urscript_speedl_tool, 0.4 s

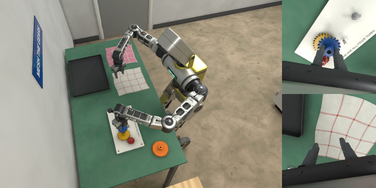R -176 1156 1056, 0 100 0, 71 0 71, 56. L -129 1163 596, 0 100 0, 72 0 70, 25. Base. Camera 1259, 0 80 60, 100 0 0

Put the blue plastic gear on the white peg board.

speedl(in_tool([0.000, 0.000, 0.000, 0.00, 0.00, 0.00]), a=5) # right
rq_move(124) # right
speedl(in_tool([0.004, 0.014, 0.000, 0.00, 0.00, 0.03]), a=5) # left
rq_move(252) # left
set_base([0.000, 0.000, 0.000])
